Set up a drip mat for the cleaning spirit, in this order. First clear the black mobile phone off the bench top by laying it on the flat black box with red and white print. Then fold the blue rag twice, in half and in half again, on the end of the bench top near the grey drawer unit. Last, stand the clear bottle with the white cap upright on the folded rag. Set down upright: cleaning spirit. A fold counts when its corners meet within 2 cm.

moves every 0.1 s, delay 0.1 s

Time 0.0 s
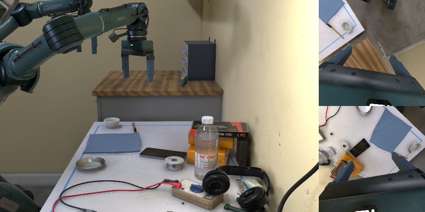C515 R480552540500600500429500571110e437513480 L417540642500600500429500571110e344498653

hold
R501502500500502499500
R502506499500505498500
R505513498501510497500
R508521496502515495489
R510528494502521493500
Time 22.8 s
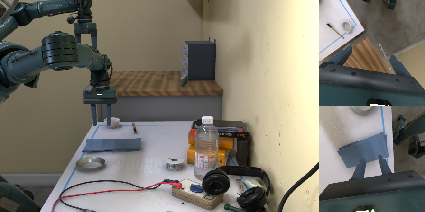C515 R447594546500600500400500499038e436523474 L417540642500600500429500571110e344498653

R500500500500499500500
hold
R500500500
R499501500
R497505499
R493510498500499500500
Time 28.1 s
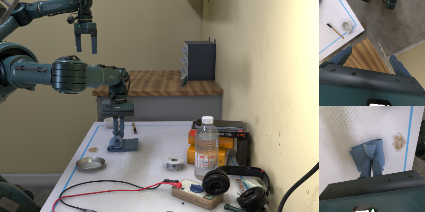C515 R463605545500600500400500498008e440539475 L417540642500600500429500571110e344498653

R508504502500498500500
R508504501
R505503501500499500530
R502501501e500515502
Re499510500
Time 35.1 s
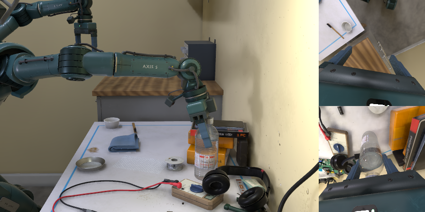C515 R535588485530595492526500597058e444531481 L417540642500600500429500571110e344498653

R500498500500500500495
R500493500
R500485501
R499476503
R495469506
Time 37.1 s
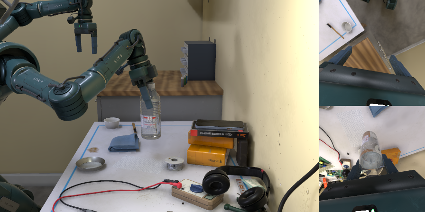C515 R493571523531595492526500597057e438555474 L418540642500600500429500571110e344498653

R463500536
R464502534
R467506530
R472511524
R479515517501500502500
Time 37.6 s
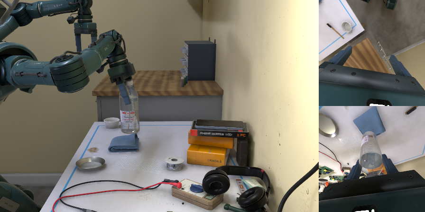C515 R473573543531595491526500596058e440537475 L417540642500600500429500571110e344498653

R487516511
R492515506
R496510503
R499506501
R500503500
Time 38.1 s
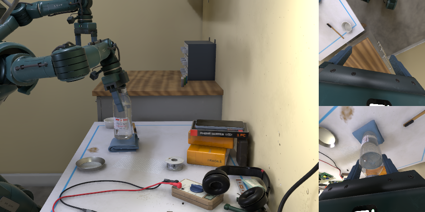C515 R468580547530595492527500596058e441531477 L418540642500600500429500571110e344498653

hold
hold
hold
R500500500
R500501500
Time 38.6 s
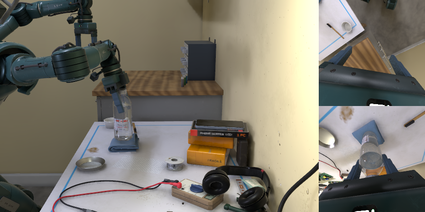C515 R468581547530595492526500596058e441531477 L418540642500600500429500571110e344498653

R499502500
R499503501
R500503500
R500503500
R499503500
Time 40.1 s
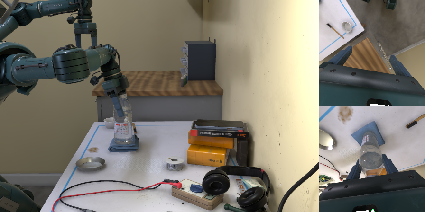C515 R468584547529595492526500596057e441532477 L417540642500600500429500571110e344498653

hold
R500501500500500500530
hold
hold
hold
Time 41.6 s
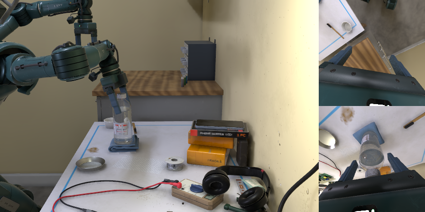C515 R467579547530595492526500596088e441531477 L417540642500600500429500571110e344498653

R491462503
R491461503
R492464502
R494474502
R497484501
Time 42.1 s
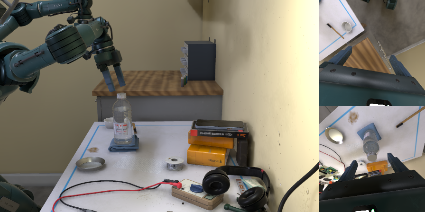C515 R462562549530595492526500596088e439519479 L417540642500600500429500571110e344498653

R499492500
hold
hold
hold
hold
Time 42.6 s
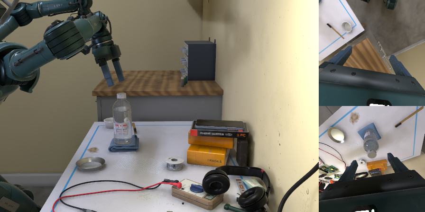C515 R461557549530595492526500596088e438516479 L417540642500600500429500571110e344498653

hold
hold
hold
hold
hold
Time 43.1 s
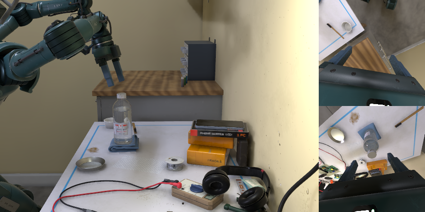C515 R461557549529595492526500596088e438516479 L417540642500600500429500571110e344498653

done
